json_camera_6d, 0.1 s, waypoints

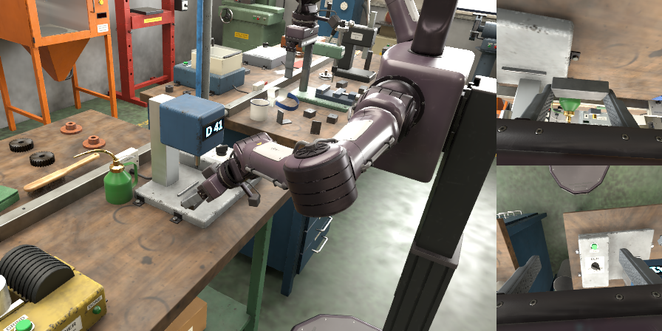R 140 -271 1138, -8 87 49, -50 39 -77, 110. L -138 80 1049, -70 43 58, -42 41 -81, 69. Camera 704, 8 -87 -49
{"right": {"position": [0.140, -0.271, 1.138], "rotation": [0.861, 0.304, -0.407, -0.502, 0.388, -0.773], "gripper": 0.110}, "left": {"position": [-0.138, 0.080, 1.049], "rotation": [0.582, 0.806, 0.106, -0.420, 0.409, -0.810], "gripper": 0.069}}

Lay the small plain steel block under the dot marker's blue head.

{"right": {"position": [0.139, -0.271, 1.138], "rotation": [0.861, 0.305, -0.406, -0.502, 0.387, -0.774], "gripper": 0.110}, "left": {"position": [-0.087, 0.045, 1.123], "rotation": [0.567, 0.820, 0.076, -0.466, 0.396, -0.792], "gripper": 0.060}}
